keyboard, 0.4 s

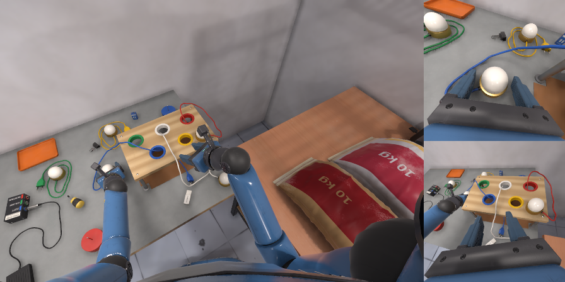R -75 602 375, -61 61 51, 64 0 77, 50. L -471 856 435, -53 57 62, 76 0 65, 78. Base. Head -8 55. Camera 1733, 0 82 57, 100 0 0

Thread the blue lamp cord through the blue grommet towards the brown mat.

L> d7 r25 s10
